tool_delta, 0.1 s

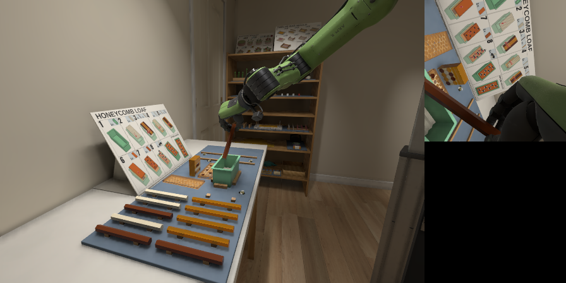R 74 131 710, 21 72 67, -94 -4 34, 10, tips 15 34 124, 24 59 125, 6 59 125, -10 42 56. Base. Camera 330, 0 25 97, 100 1 0

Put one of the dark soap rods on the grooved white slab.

R495499503499496495490t501512496i499494498m500493497r500500500 B500500500
